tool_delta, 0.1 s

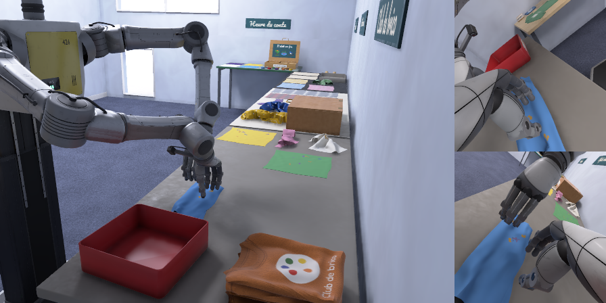R -54 511 1091, 0 100 2, 32 -2 95, 46, tips 14 20 134, 25 81 135, 6 82 136, -12 82 131. L -110 511 1219, 0 100 -1, 32 1 95, 46, tips 14 -20 134, 25 -82 136, 7 -82 135, -11 -82 131. Base. Camera 586, 1 33 94, 100 -3 0

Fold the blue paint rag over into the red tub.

R500520509501500500500t500500500i500500500m500500500r500500500 L501480509500500500499t500500500i500500500r500500500 B500500500
